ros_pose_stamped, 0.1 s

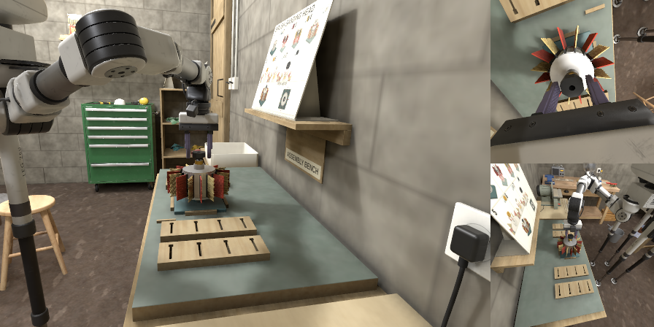R 641 113 189, 0 0 -100, -100 -1 0, 50. Base. Camera 632 -762 377, 17 96 -24, 99 -16 3
pose: {position: {x: 0.6414, y: 0.1131, z: 0.1885}, orientation: {x: 0.711, y: -0.704, z: -0.001, w: 0.001}}
gripper: {position: 0.0500}
base: {forward: 0.0000, left: 0.0000, turn_left: 0.000}

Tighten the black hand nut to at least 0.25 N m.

pose: {position: {x: 0.6414, y: 0.1131, z: 0.1885}, orientation: {x: 0.786, y: -0.619, z: -0.001, w: 0.001}}
base: {forward: -0.0001, left: 0.0000, turn_left: 0.000}
